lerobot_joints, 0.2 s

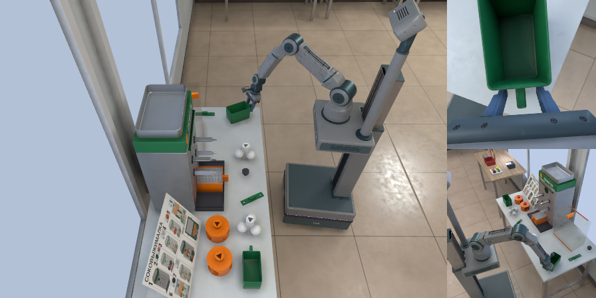R joints 31 58 4 97 29 20 -89, 570 -215 61, 22 13 -97, 53 -85 0, 51. Torso joints 599. Base. Camera 521 1453 1547, 9 -65 -76, -99 -13 -1
{"j1.pos": 31.0, "j2.pos": 57.9, "j3.pos": 4.1, "j4.pos": 97.5, "j5.pos": 29.3, "j6.pos": 19.7, "j7.pos": -88.5, "grip.pos": 46, "t1.pos": 598.6, "forward.pos": 0.0, "left.pos": 0.0, "turn_left.pos": 0.0}

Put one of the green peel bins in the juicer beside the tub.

{"j1.pos": 31.2, "j2.pos": 58.6, "j3.pos": 4.3, "j4.pos": 97.1, "j5.pos": 29.2, "j6.pos": 19.3, "j7.pos": -88.7, "grip.pos": 46, "t1.pos": 598.6, "forward.pos": 0.0, "left.pos": 0.0, "turn_left.pos": 0.0}
